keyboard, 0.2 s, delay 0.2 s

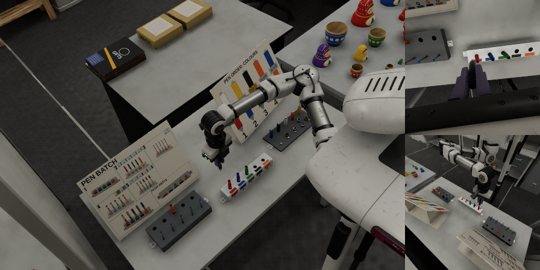R -84 1144 812, 0 100 1, 69 0 73, 13. Base. Camera 1362, -10 77 63, 99 13 0

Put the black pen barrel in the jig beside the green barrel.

> d41 f10 w23 x13
